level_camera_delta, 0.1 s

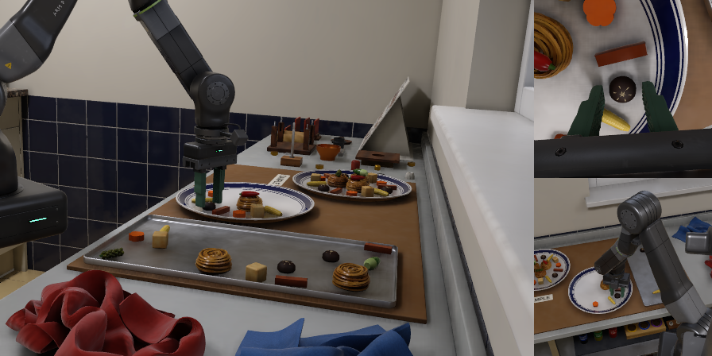R -103 321 1171, 0 100 0, -65 0 -76, 38. Base. Camera 356, 1 22 97, 100 -6 0

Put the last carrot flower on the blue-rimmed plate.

R490472481500500500495 B500500500
